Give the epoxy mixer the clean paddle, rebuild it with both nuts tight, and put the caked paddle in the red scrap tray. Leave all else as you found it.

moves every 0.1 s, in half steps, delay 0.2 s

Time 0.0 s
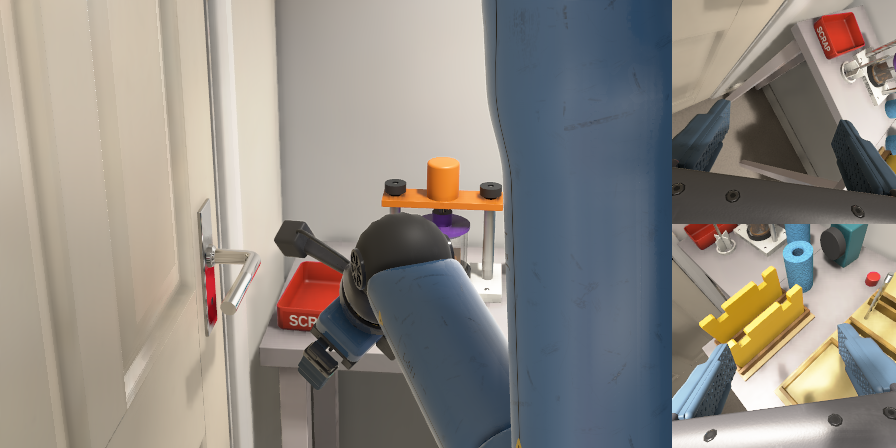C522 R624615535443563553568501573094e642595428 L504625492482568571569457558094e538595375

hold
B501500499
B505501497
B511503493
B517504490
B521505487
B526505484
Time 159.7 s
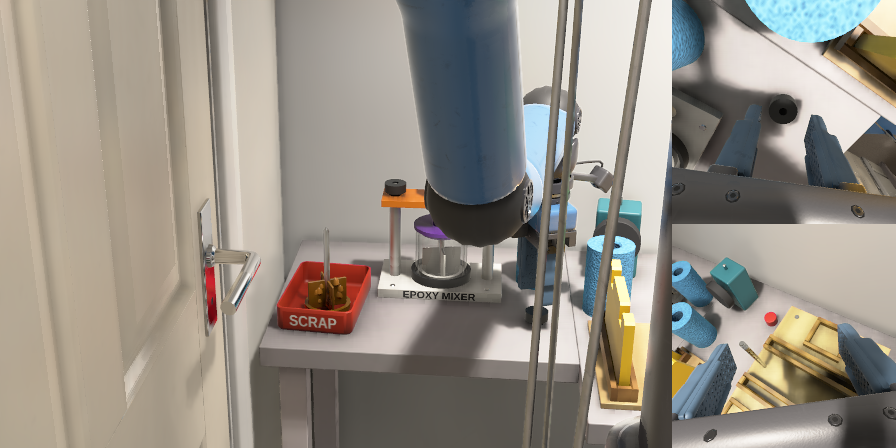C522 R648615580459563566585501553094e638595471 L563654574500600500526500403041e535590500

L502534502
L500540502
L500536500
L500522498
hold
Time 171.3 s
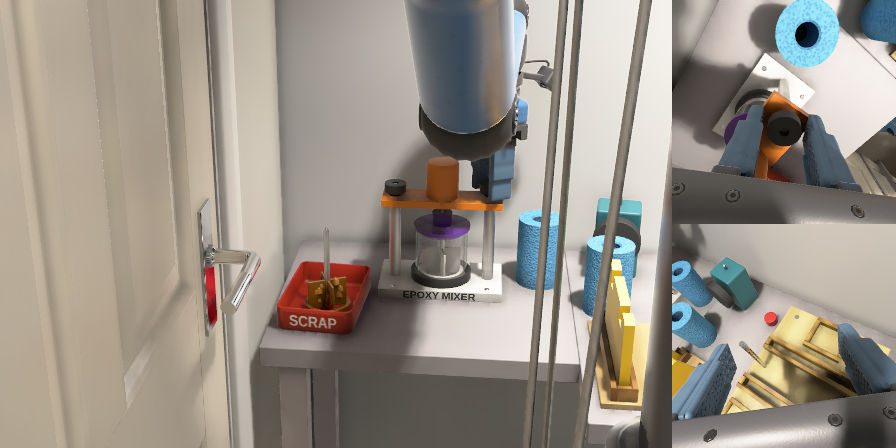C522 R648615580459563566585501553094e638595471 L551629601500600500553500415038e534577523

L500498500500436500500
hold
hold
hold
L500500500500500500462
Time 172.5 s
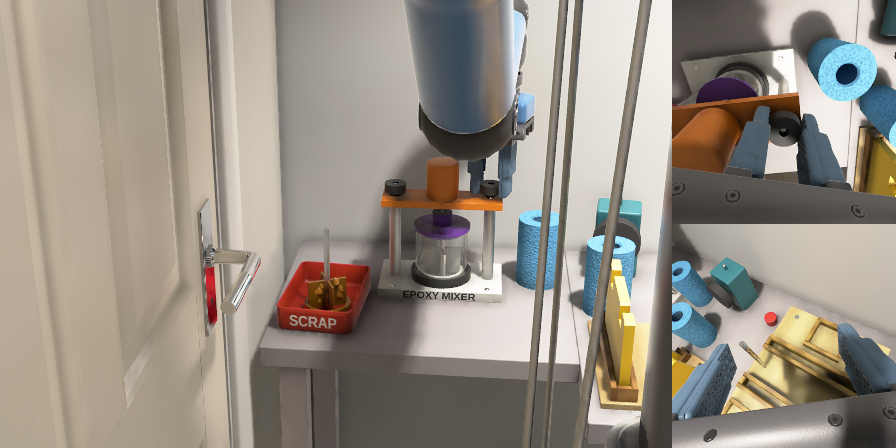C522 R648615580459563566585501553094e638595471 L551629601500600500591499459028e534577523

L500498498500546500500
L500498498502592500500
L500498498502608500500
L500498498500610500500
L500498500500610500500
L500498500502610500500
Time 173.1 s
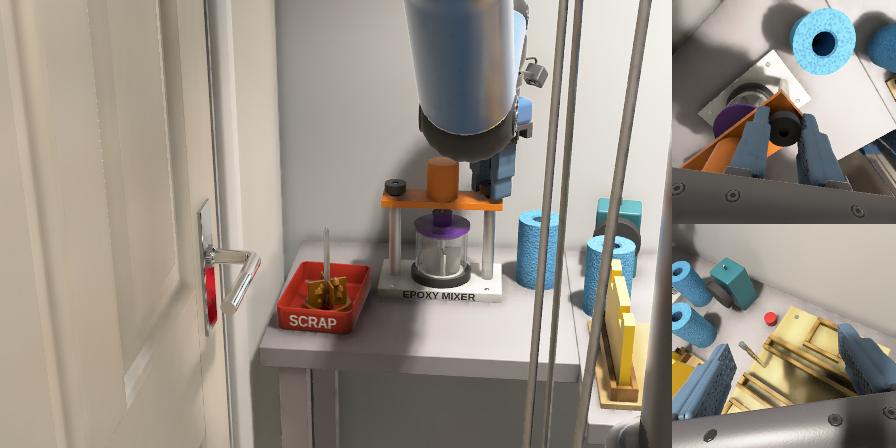C522 R648615580459563566585501553094e638595471 L551629601500600500537500407028e534577523

L498498500502610500500
L498498500500610500500
L498498500502608500500
L500498500502610500500
L500498500500610500500
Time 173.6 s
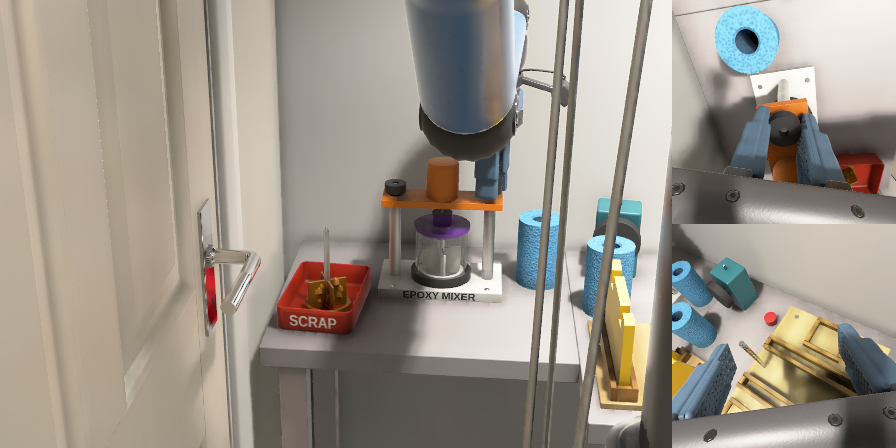C522 R649615580459563566585501553094e638595471 L551629601500600500439500421028e534578523

L500498500502610500500
L500498500502610500500
L500498500500610500500
L500498500500610500500
L500498500500610500500
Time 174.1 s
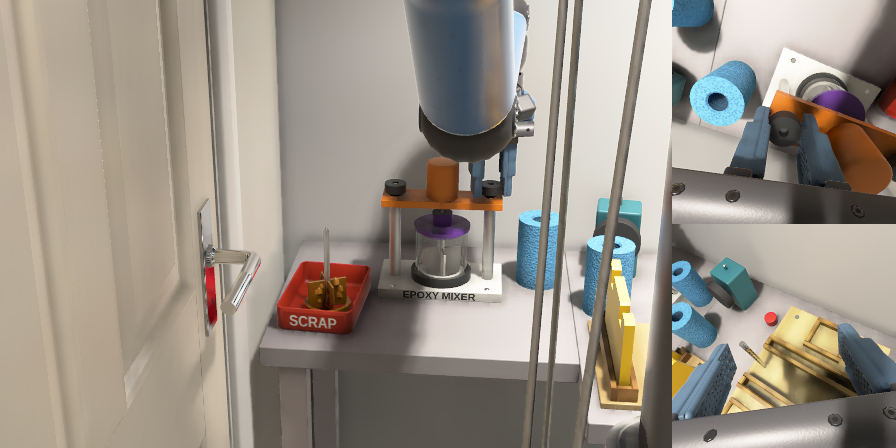C522 R648615580459563566585501553094e638595471 L551629600500600500401500514028e534578523

L500498500500610500500
L500498500500610500500
L500498500500610500500
L500498500500610500500
L502498500500608500500
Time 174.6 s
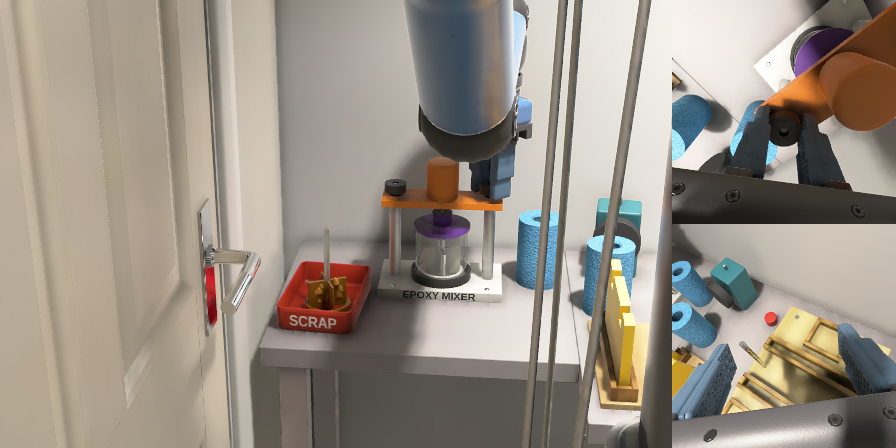C522 R648615580459563566585501553094e638595471 L551629601500600500463500593028e534578523

L502498500500610500500
L502498500500610500500
L502498500500610500500
L500498500500610500500
L500498500500610500500
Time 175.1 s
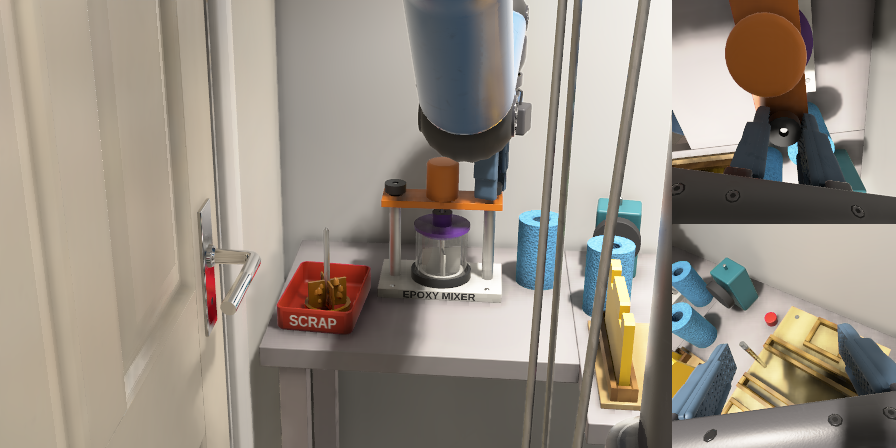C522 R648615580459563566585501553094e638595471 L551629601500600500561500579028e534578523

L500498498500610500500
L500498498500602500500
L500498498500562500500
L500498498500522500500
hold
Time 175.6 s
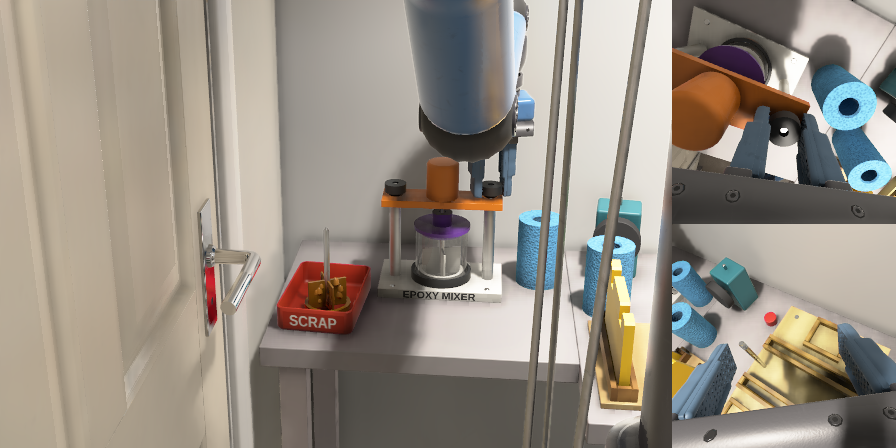C522 R648615580459563566585501552094e638595471 L551629601500600500600500502028e534578523

hold
L500498498500500500510
hold
hold
hold
L500500500500492500500
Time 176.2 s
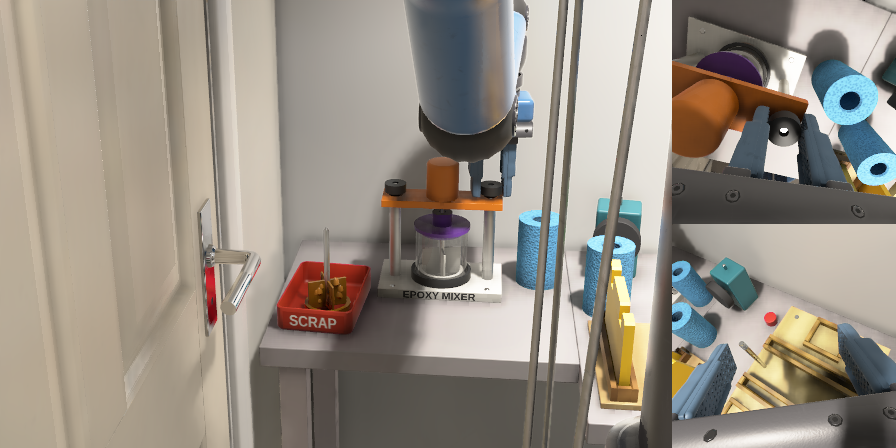C522 R648615580459563566585501553094e638595471 L551629601500600500600500500038e534578523

L500500500500452500500
L500500500500412500500
L500500500500394500500
L500500500500390500500
L500498500500390500500
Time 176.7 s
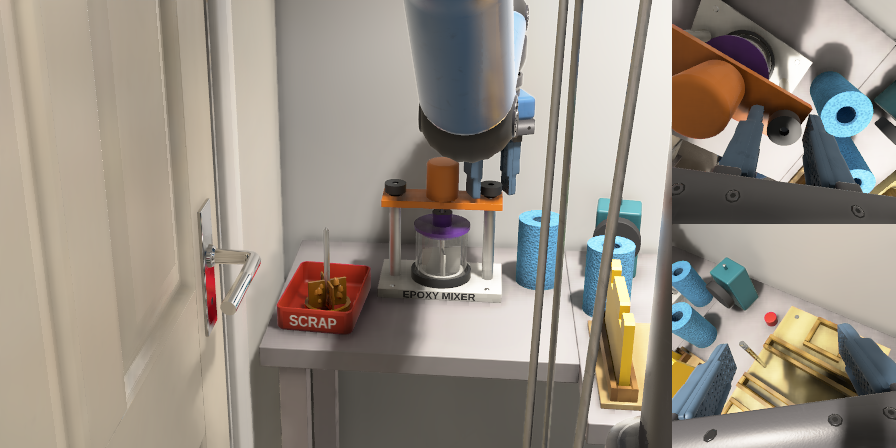C522 R648615580459563566585501553094e638595471 L551629601500600500590500543038e534578523

L500498500500392500500
L500500500500392500500
L500500498500390500500
L500500498500390500500
L500500500500390500500
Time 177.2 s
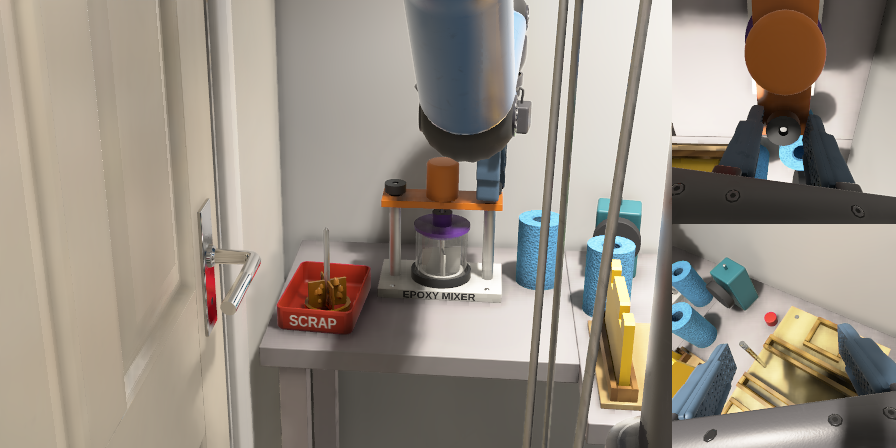C522 R648615580459563566585501553094e638595471 L551629601500600500508500600038e534578523

L500498500500390500500
L500498500500390500500
L500500500500390498500
L500500500500390498500
L500500498500392500500
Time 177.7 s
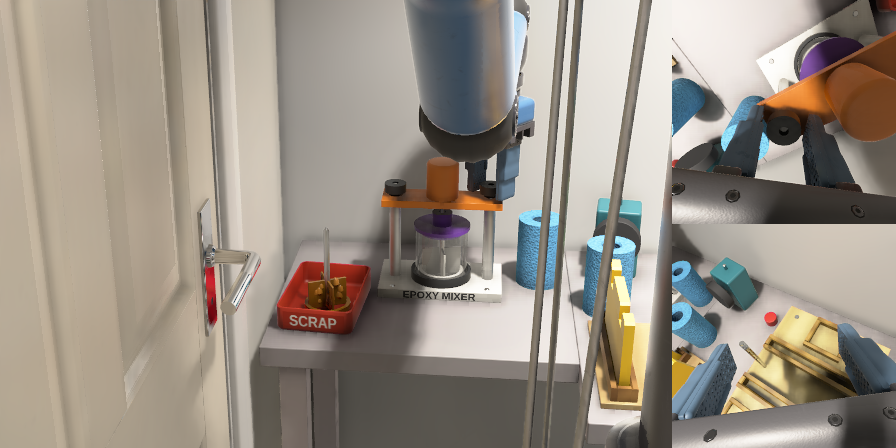C522 R648615580459563566585501553094e638595471 L551629601500600500417500556038e534578523

L500498498500392500500
L500498500500390500500
L500500500500390500500
L500500500500392500500
L500500500500392500500
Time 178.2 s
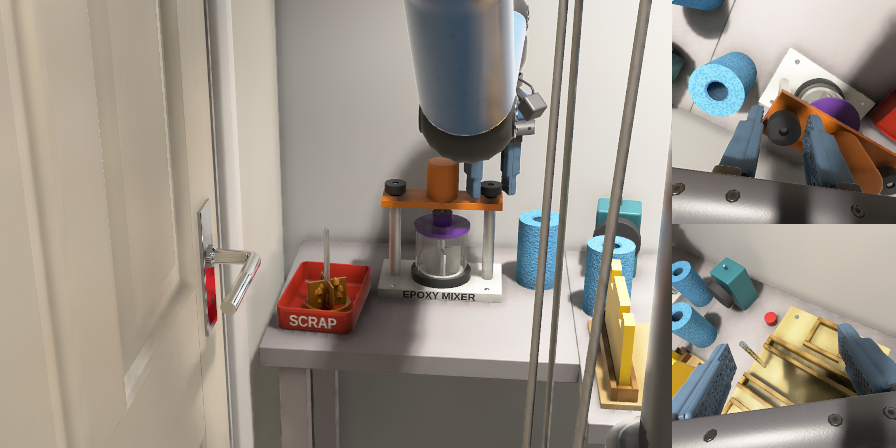C522 R648615580459563566585501553094e638595471 L551629601500600500410500456038e534578523

L500498500500390498500
L500500498500390498500
L500500498500390500500
L500500500500390500500
L500498500500390500500
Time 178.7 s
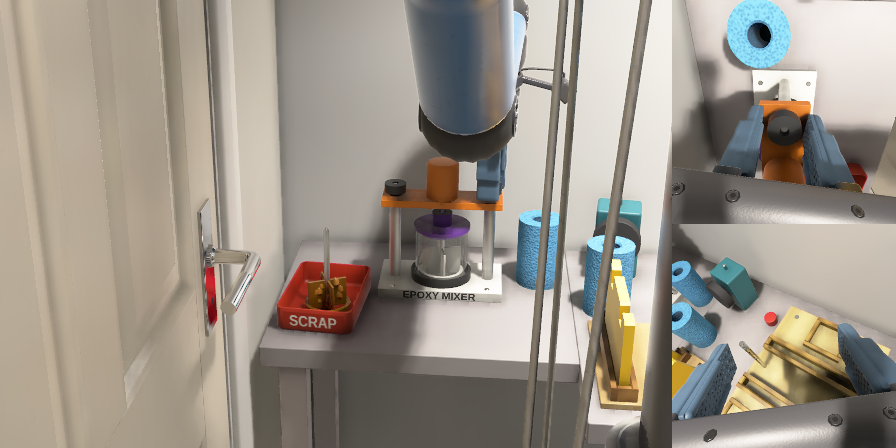C522 R648615580459563566585501553094e638595471 L551629601500600500492500400038e534578523

L500498500500390500500
L500498500500392500500
L500500500500398500500
L500500500500436500500
L500500500500478500500
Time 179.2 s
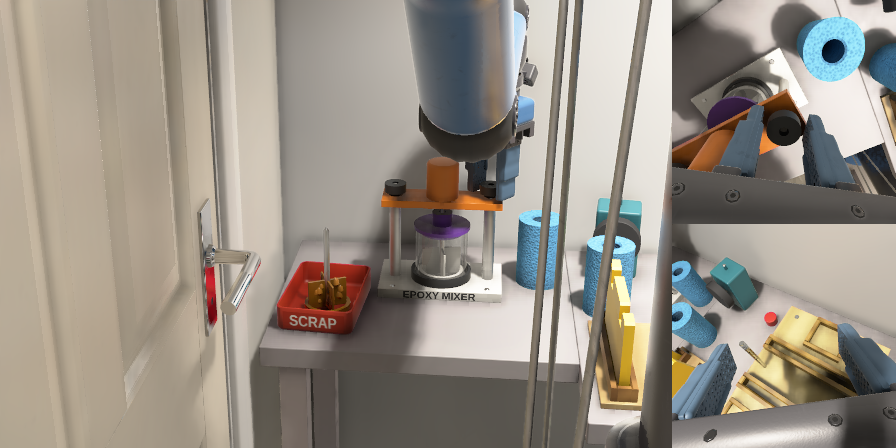C522 R648615580459563566585501553094e638595471 L551629601500600500582500443038e534578523

hold
hold
L500498498500500500462
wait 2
L500500500
hold
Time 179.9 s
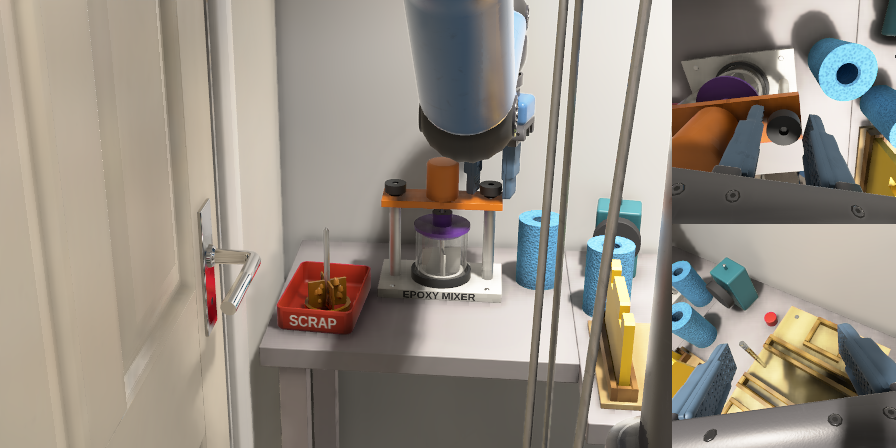C522 R648615580459563566585501553094e638595471 L551629601500600500591500459038e534578523

hold
hold
hold
L500500500500548500500
L500500500500594500500
L500500500500608500500
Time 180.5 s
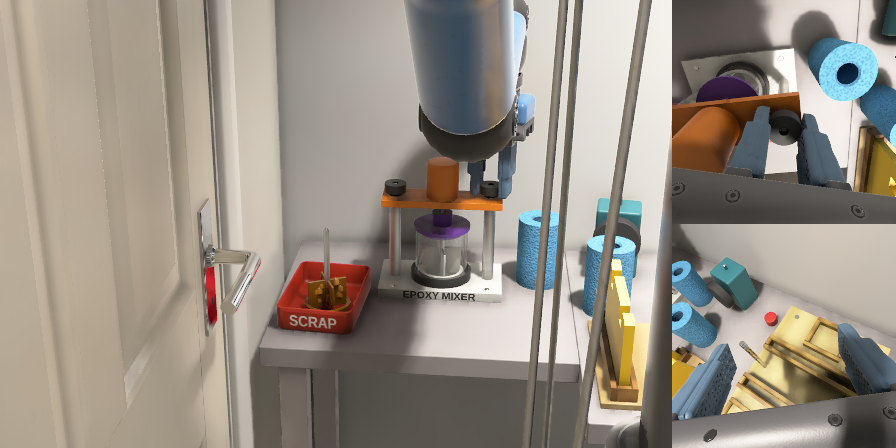C522 R648615580459563566585501553094e638595471 L551629601500600500584500446028e534578523

L500500500500608500500
L500500500500610500500
L500500500500610500500
L500500500500610500500
L500500500500610500500
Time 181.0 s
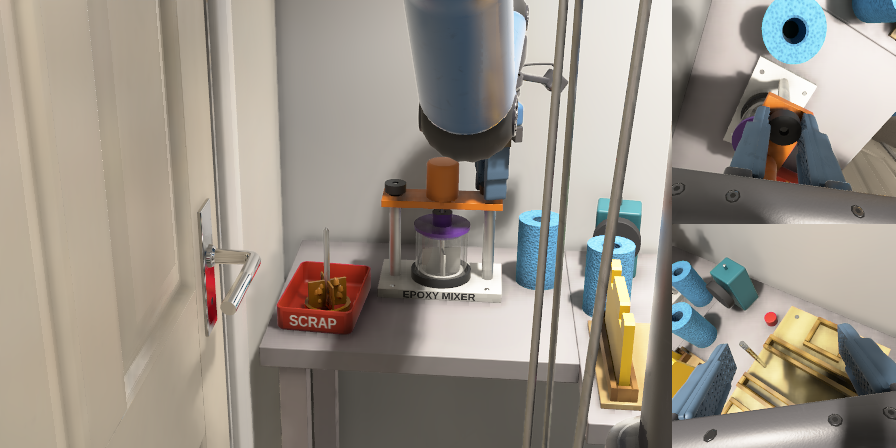C522 R648615580459563566585501553094e638595471 L551629601500600500496500400028e534577523

L500500500500610500500
L500500500500610500500
L500500500500610500500
L500500500500608500500
L500500500500608500500
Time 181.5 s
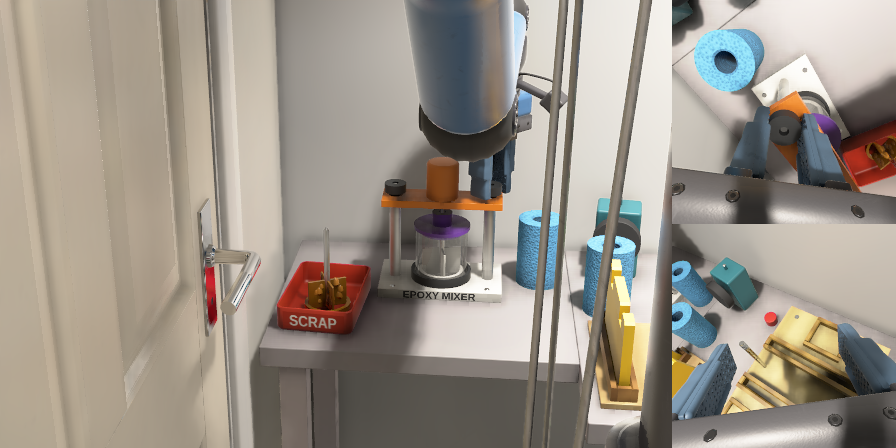C522 R648615580459563566585501553094e638595471 L551629601500600500412500453028e534577523

L500500500500610500500
L500500500500610500500
L500500500500610500500
L500500500500610500500
L500500500500610500500
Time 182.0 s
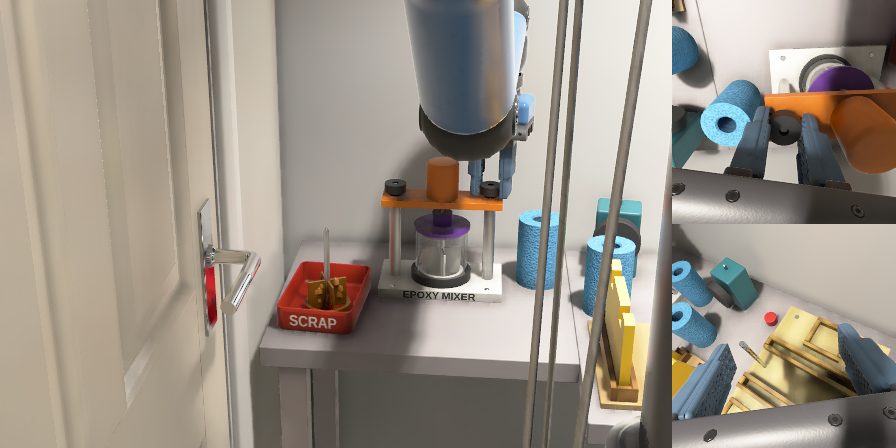C522 R648615580459563566585501553094e638595471 L551629601500600500415500553028e534577523

L500500500500610500500
L500500500500610500500
L500500500500610500500
L500500500500610500500
L500500500500610500500
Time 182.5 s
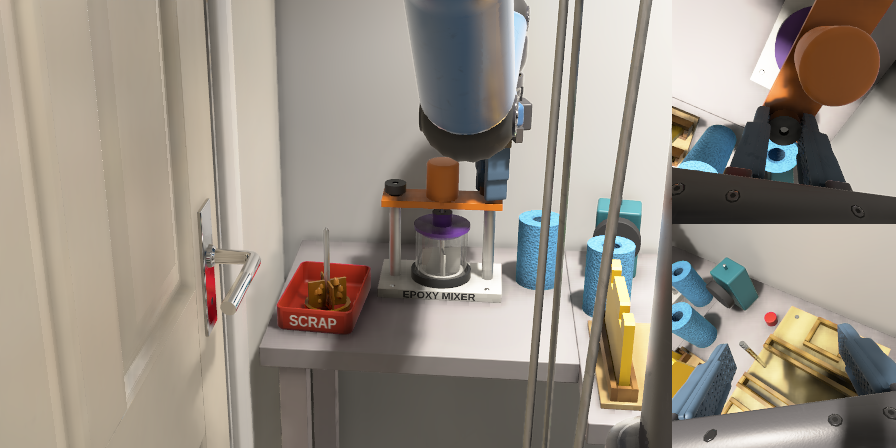C522 R648615580459563566585501553094e638595471 L551629601500600500503500600028e534578523

L500500500500610500500
L500500500500610500500
L500500500500608500500
L500500500500610500500
L500500500500602500500
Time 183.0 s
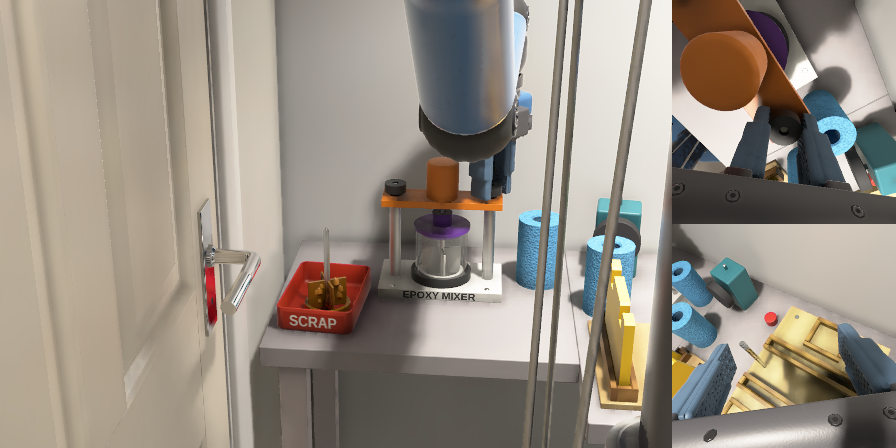C522 R648615580459563566585501553094e638595471 L551630601500600500588500548028e534578523

L500500500500564500500
hold
hold
hold
hold
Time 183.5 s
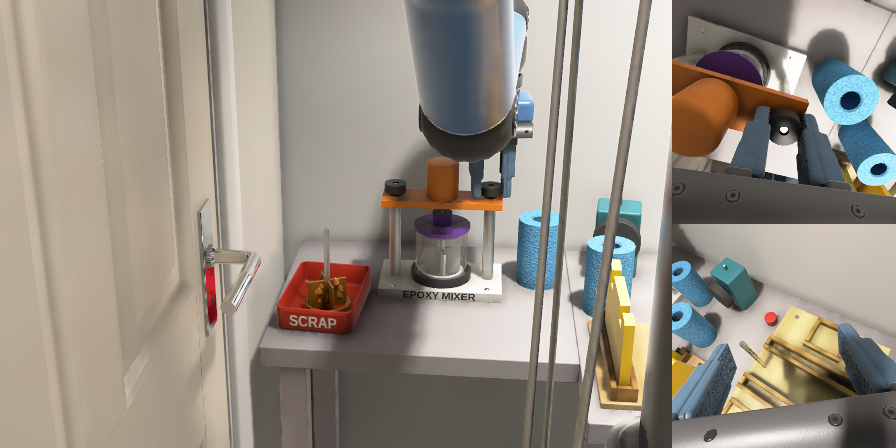C522 R648615580459563566585501553094e638595471 L551630601500600500600500500028e534578523

hold
hold
hold
L500502500500500500510
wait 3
L500498500500476500500
L500498500500430500500
L500498500500400500500
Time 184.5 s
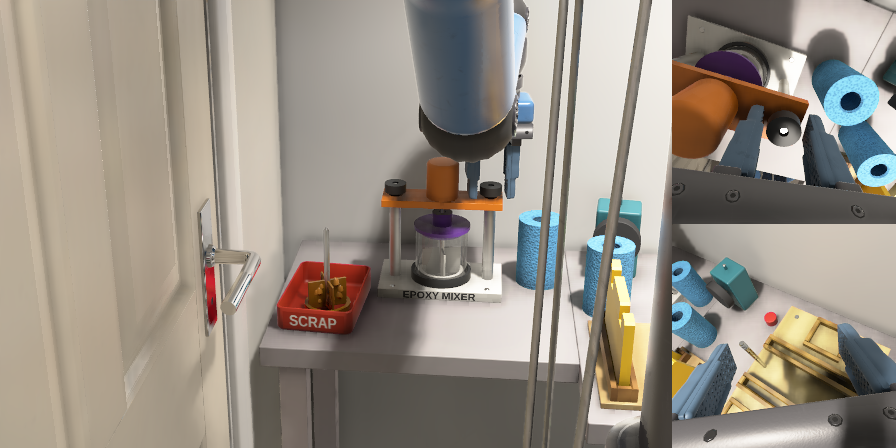C522 R648615580459563566585501553094e638595471 L551630601500600500600500503038e534578523

L500500500500392500500
L500500500500392500500
L500500500500390500500
L500498500500390500500
L500498498500390500500
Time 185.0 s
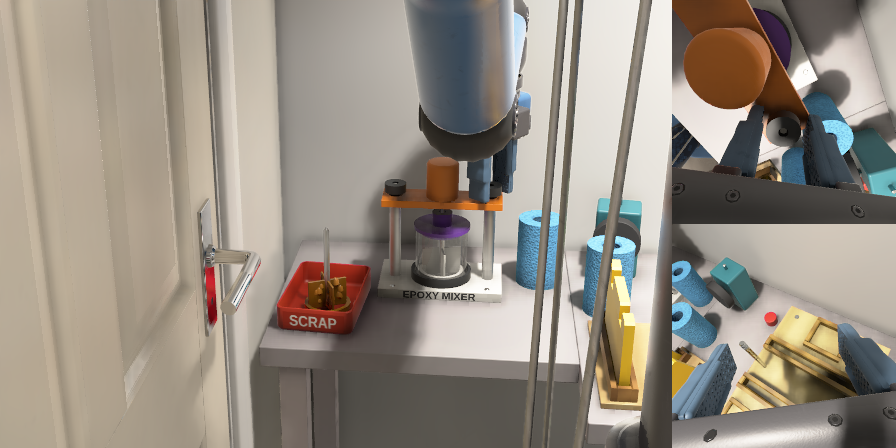C522 R648615580459563566585501553094e638595471 L551630601500600500556500583038e534577523

L500500498500392500500
L500500500500392500500
L500500500500390500500
L500500500500390500500
L500500500500390500500
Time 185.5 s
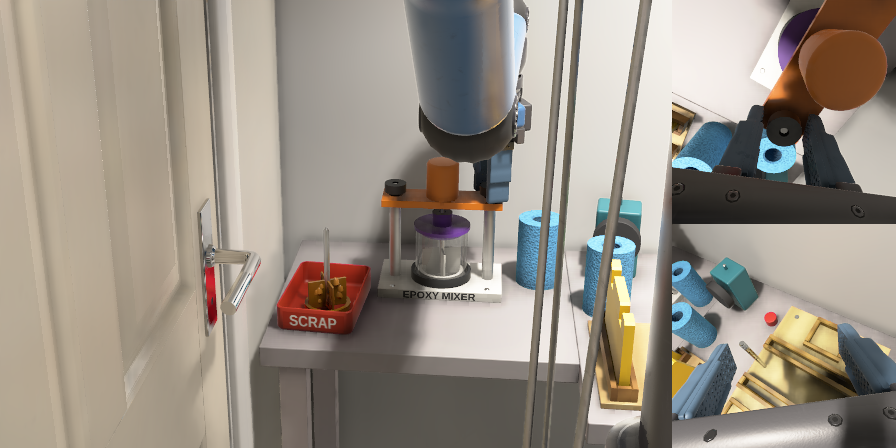C522 R648615580459563566585501553094e638595471 L551630601500600500457500590038e534578523

L500498500500390500500
L500498498500390500500
L500498498500390498500
L500500500500390498500
L500500500500390500500
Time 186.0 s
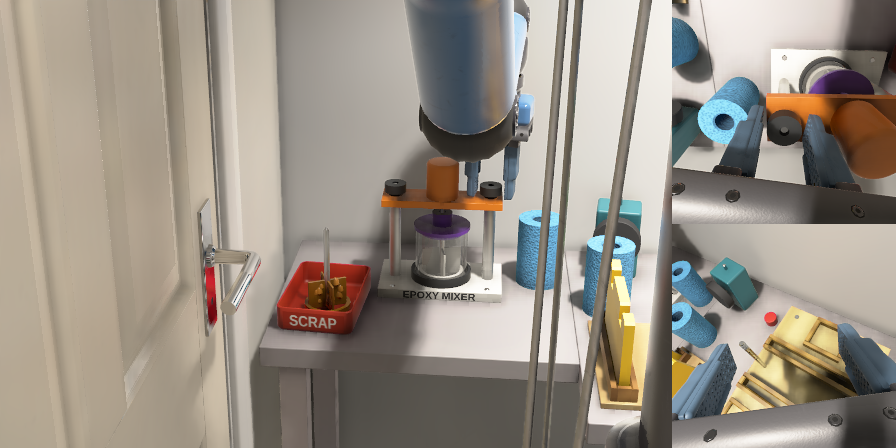C522 R648615580459563566585501553094e638595471 L551630601500600500402500518038e534578523

L500500500500392500500
L500500500500392500500
L500500500500390500500
L500498500500390500500
L500498498500390500500
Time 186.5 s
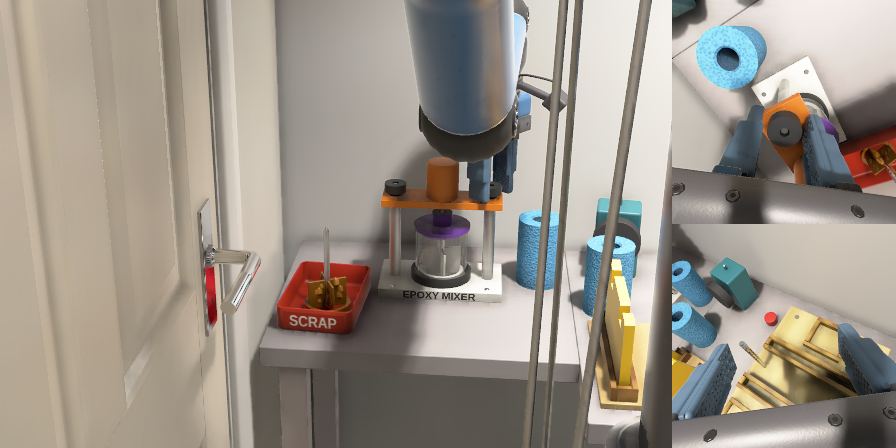C522 R648615580459563566585501553094e638595471 L551630601500600500443500418038e534578523

L500500498500390500500
L500500500500390500500
L500500500500390500500
L500498500500390500500
L500500500500390500500
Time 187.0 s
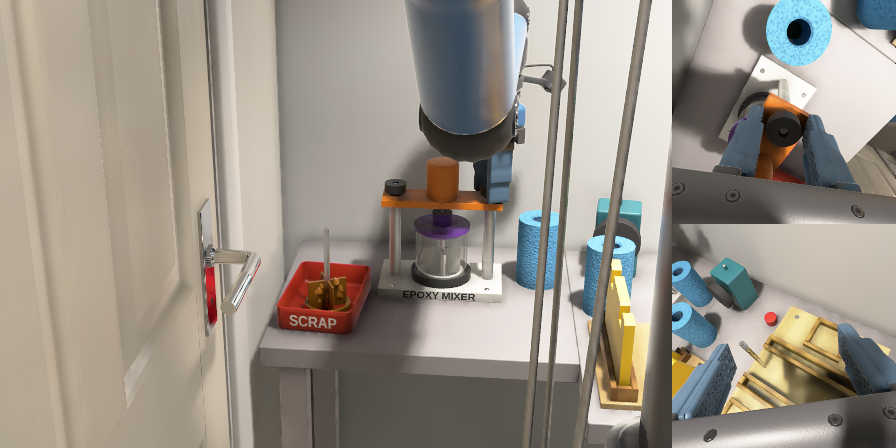C522 R648615580459563566585501553094e638595471 L551630601500600500543500410038e534577523

L500500500500416500500
L500498498500460500500
hold
L500500500
hold
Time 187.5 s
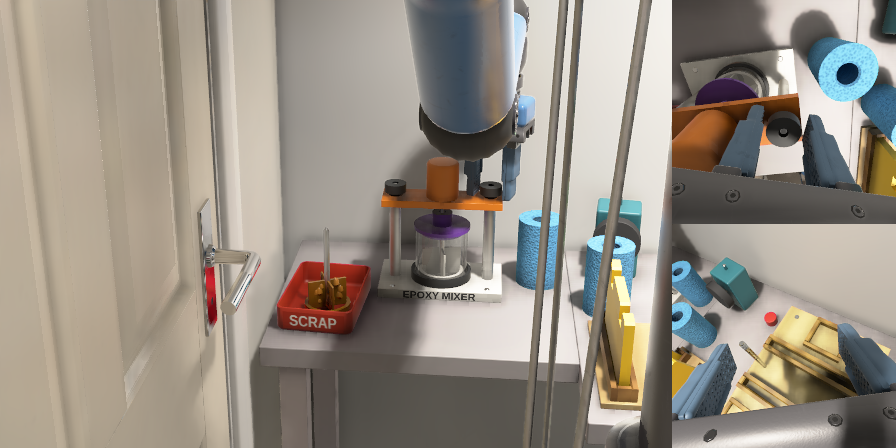C522 R648615580459563566585501553094e638595471 L551630601500600500591500459038e534577523

hold
L500498500502500500462
hold
L500500498
hold
hold
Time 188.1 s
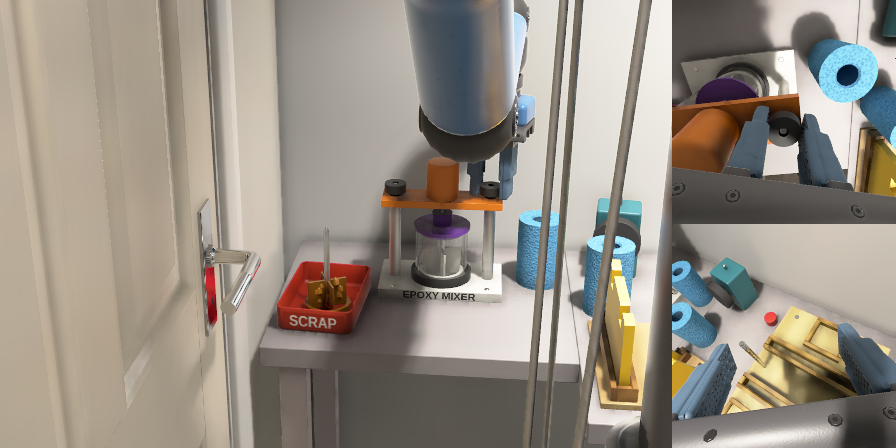C522 R648615580459563566585501553094e638595471 L551630601500600501591500459028e534578523

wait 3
L500500498500548500500
L500500498500594500500
L500500498500608500500
L500500498500608500500
L500500500500610500500
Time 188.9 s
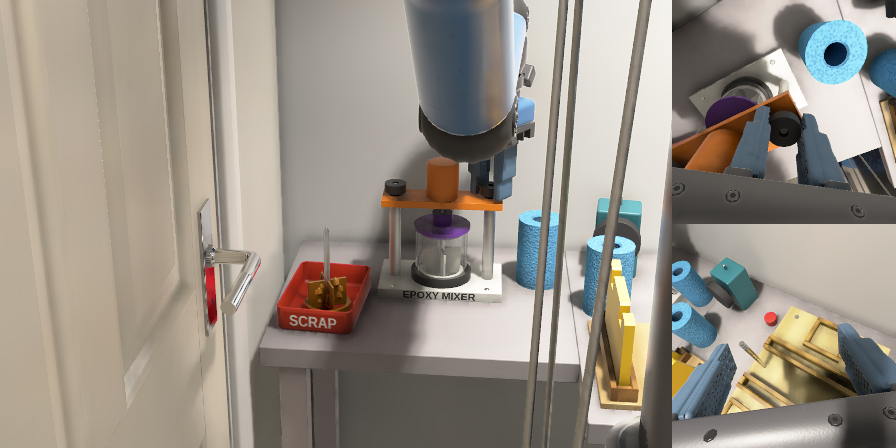C522 R648615580459563566585501553094e638595471 L551630601500600500556500417027e534578523

L500500500500610500500
L500500500500610500500
L500500500500610500500
L500500500500610500500
L500500500500610500500
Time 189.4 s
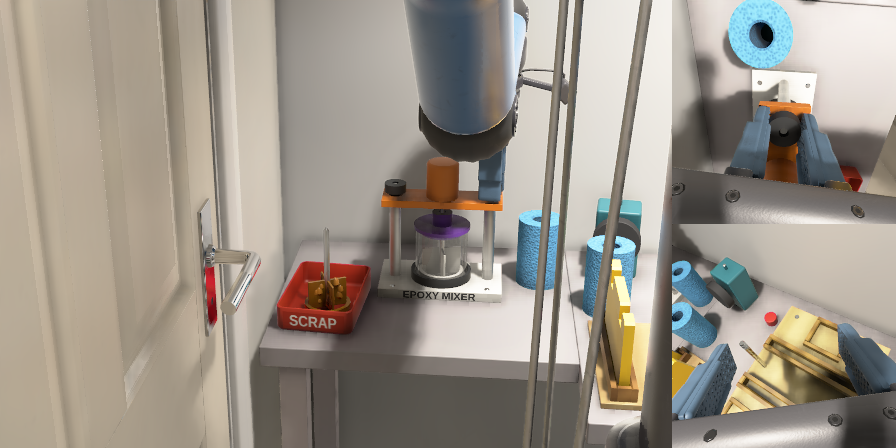C522 R648615580459563566585501553094e638595471 L551630601501600500456500410027e534578523

L500498500502610500500
L500498500502610500500
L500498500500610500500
L500498502500610500500
L500498502502610500500
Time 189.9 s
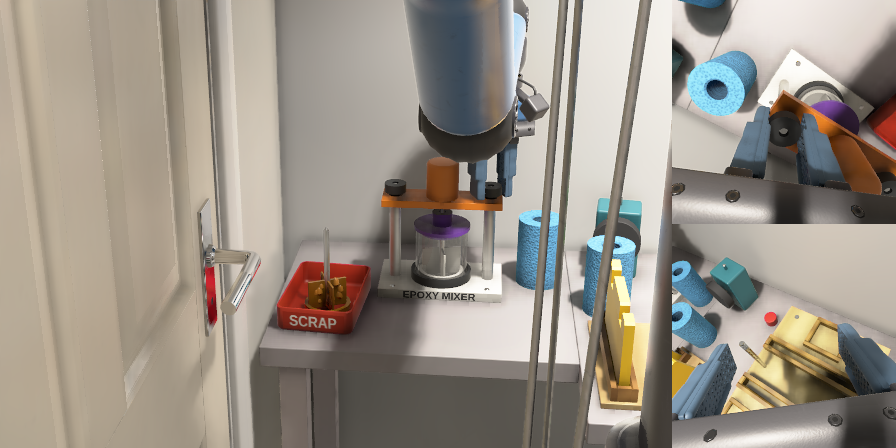C522 R648615580459563566585501553094e638595471 L551630600500600500400500493027e534578523

L500498502502610500500
L500498502500610500500
L500498502500610500500
L502498500500608500500
L502498500500608500500
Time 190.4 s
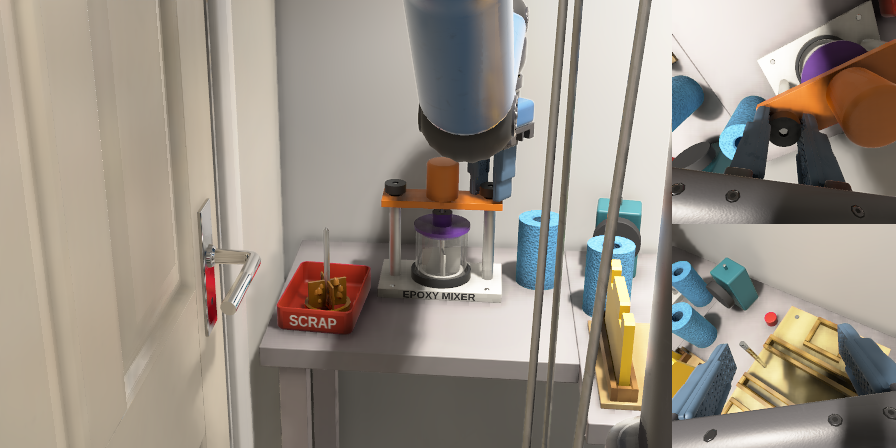C522 R648615580459563566585501553094e638595471 L551630601500600500444500583027e534578523

L502498500500610500500
L502498500500610500500
L502498500500610500500
L502498500500610500500
L502498500500610500500
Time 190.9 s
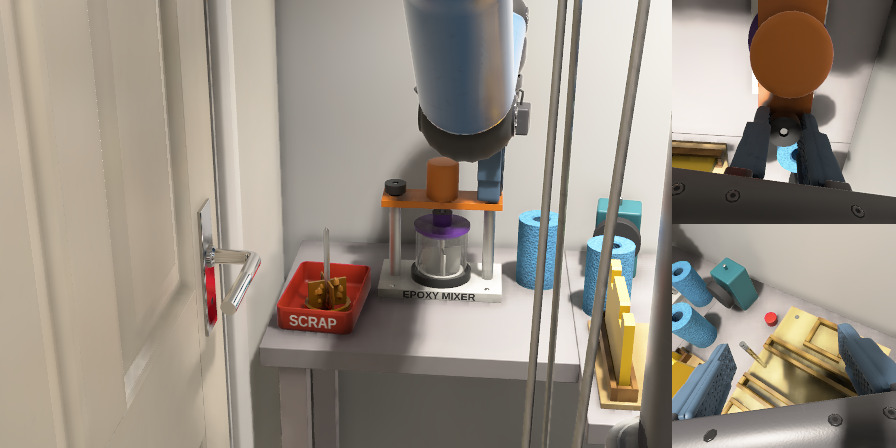C522 R648615580459563566585501553094e638595471 L551630601500600500543500590027e534577523

L502496500500610500500
L502496498500610500500
L502496498500602500500
L502496498500564500500
L500496498500526500500
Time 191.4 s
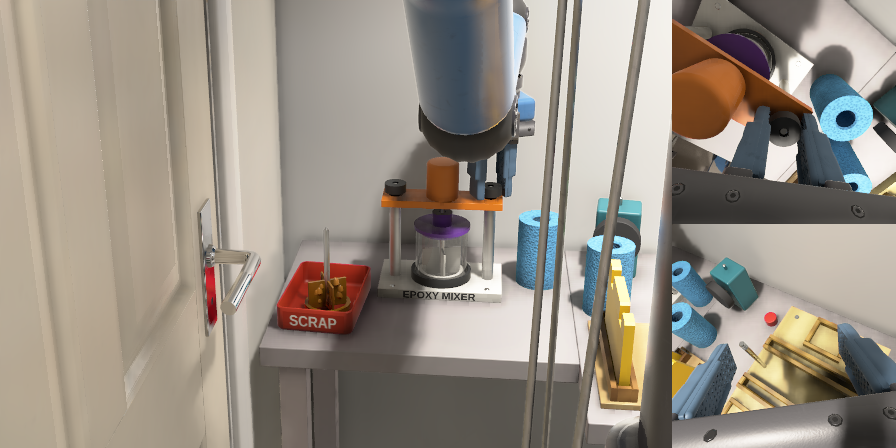C522 R648615581459563566585501553094e638595471 L551630601500600500599500511027e534578523

hold
hold
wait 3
L500494498
hold
hold
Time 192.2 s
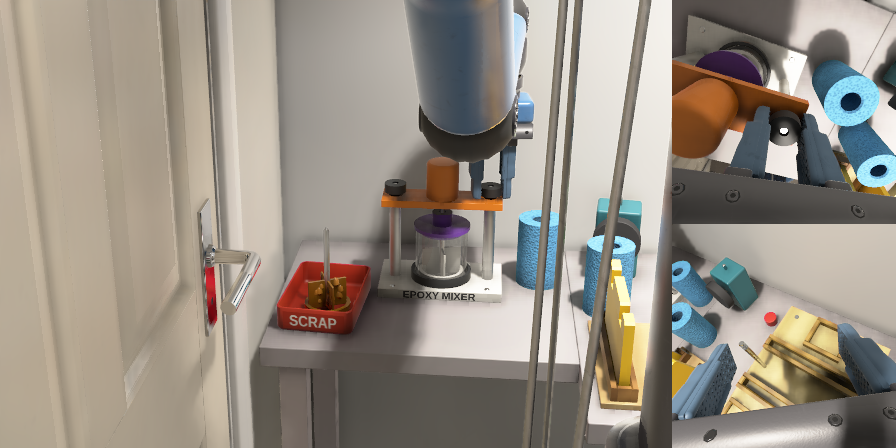C522 R648615580459563566585501553094e638595471 L551630601500600500600500501028e534578523

hold
L500492498500502500510
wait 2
L500494498
L500500498500500500500
hold
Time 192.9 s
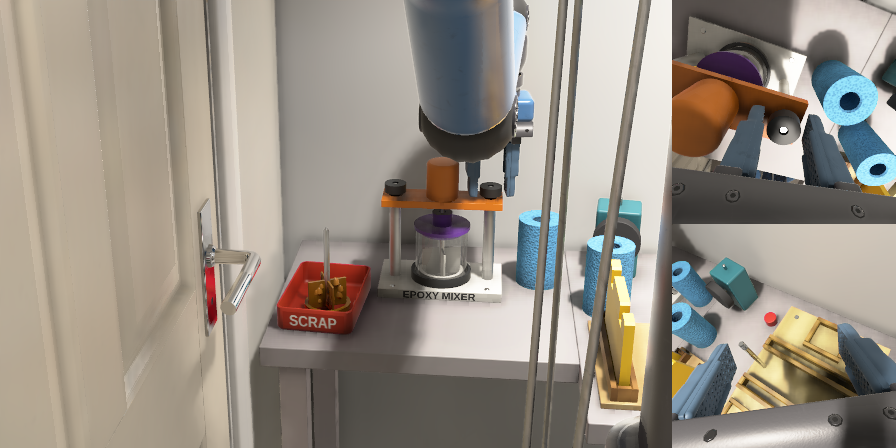C522 R648615580459563566585501553094e638595471 L551629601500600500600500500038e534578523

L500502500500476500500
L500502500500432500500
L500500498500402500500
L500500498500394500500
L500500498500394500500
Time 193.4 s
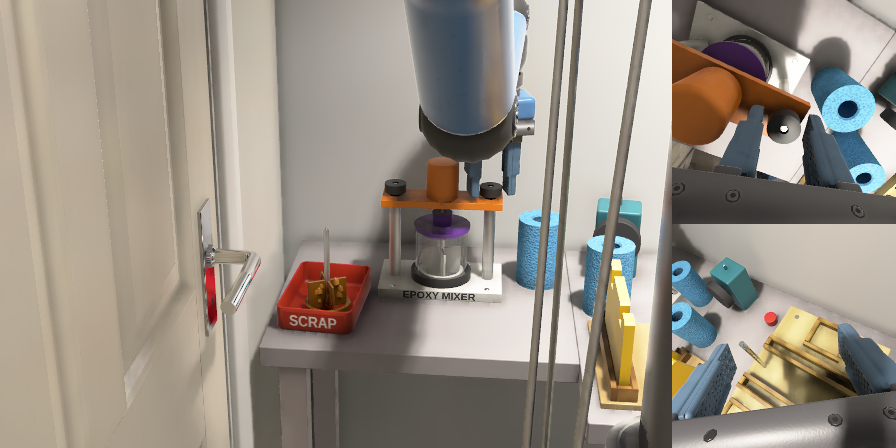C522 R648615580459563566585501553094e638595471 L551629601500600500594500534038e534578523

L500500500500394500500
L500500500500392500500
L500500500500392500500
L500500500500392500500
L500500500500394498500
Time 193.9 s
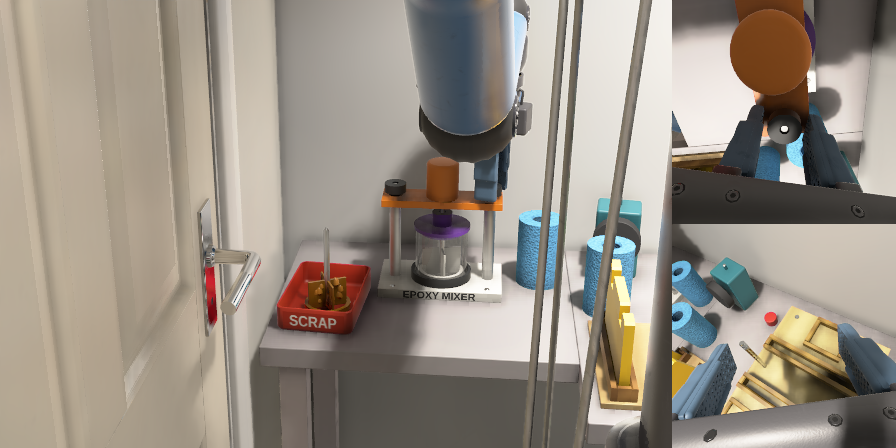C522 R648615580459563566585501553094e638595471 L551629601500600500520500598038e534578523

L500500500500418498500
L498500498500460500500
hold
hold
hold
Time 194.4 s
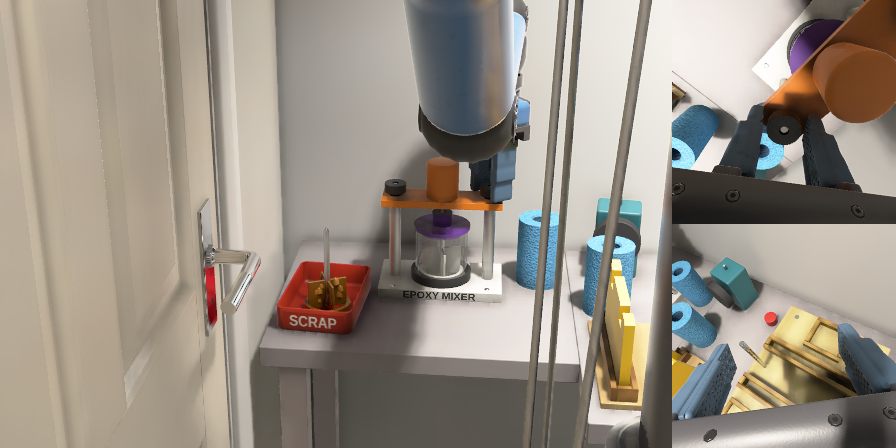C522 R648615580459563566585501553094e638595471 L551630601500600500454500589038e534578523

hold
hold
L502502500
hold
L500500500
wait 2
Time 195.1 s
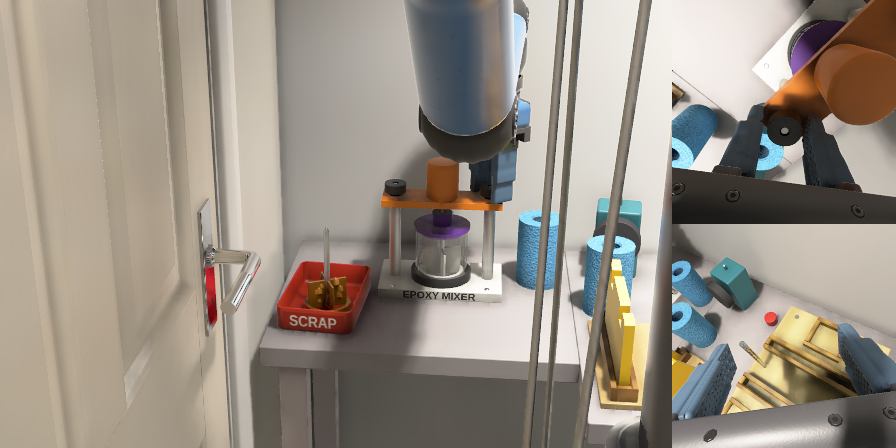C522 R648615580459563566585501553094e638595471 L551630601500600500454500589038e534578523

L500500500500500500462
hold
hold
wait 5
L500498500500546500500
L500498500500592500500
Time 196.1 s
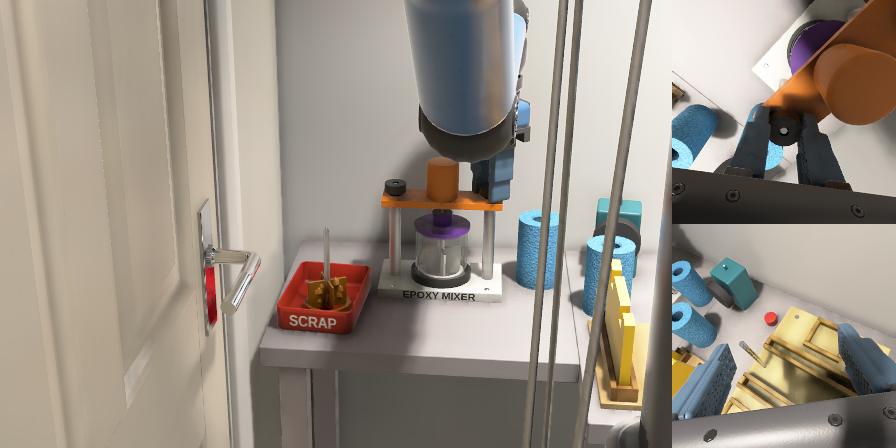C522 R648615580459563566585501553094e638595471 L551630601500600500454500589028e534578523

L500498500500608500500
L500498500500608500500
L500498500500612500500
L500498500502610500500
L500498500502610500500
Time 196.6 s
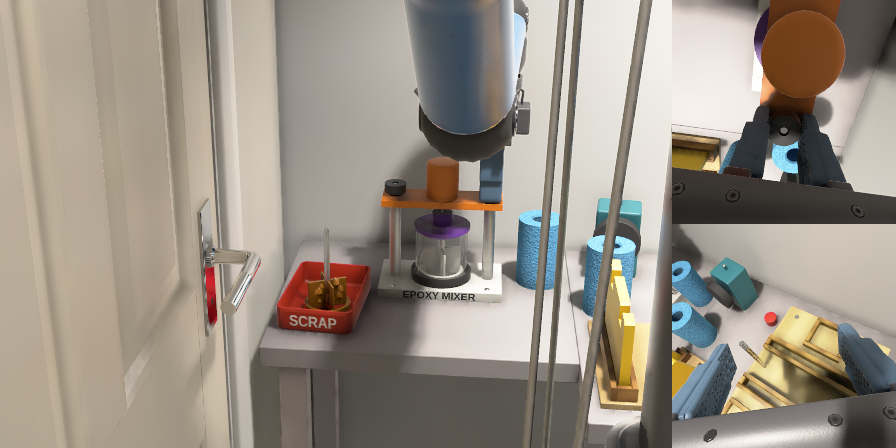C522 R648615580459563566585501553094e638595471 L551630601500600500535500594028e534577523

L500498500500612500500
L500498500500610500500
L500498498500602500500
L500498498500566500500
L500498498500524500500
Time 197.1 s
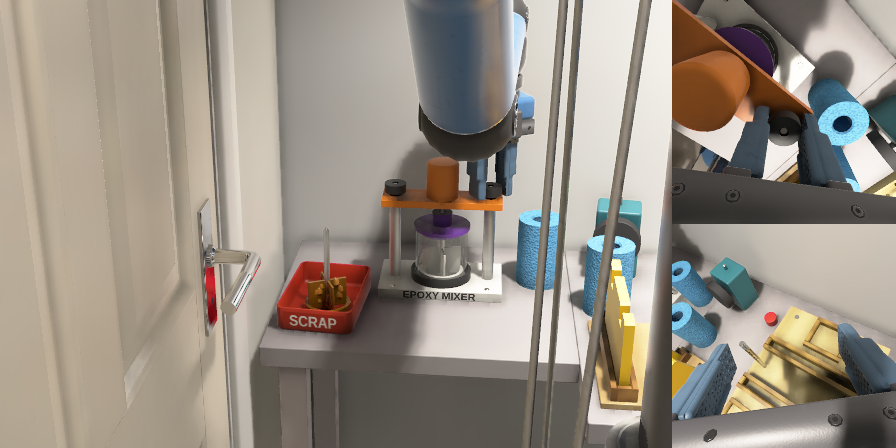C522 R648615580459563566585501553094e638595471 L551630601500600500598500519029e534578523

hold
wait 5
L500498498500504500514
hold
hold
L500498498500502500500
